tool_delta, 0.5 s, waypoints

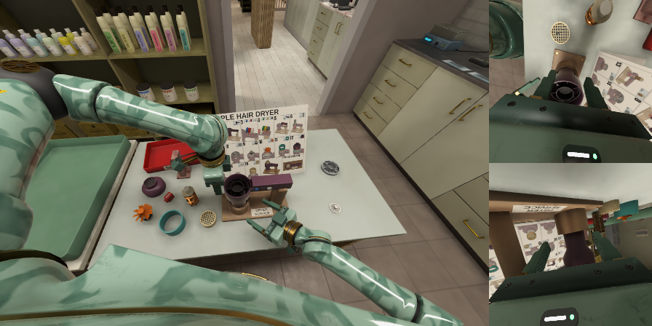R 49 563 220, -71 36 61, -65 1 -76, 82. L -83 447 269, 0 100 0, -12 0 99, 54. Base. Head 12 52. Camera 643, 0 79 61, 100 0 0

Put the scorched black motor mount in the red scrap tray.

R500500500 L440501501500500500500 B500500500 E499500
